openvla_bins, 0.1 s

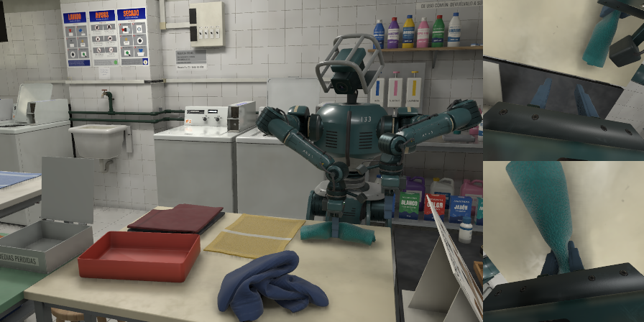R 316 240 1419, 2 98 21, -32 21 -92, 17. L 442 154 1278, 2 97 22, 30 -22 93, 45. Base. Camera 1397, -2 -98 -22

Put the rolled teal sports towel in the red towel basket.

127 119 123 127 128 128 20 128 128 128 128 128 128 104 128 128 128
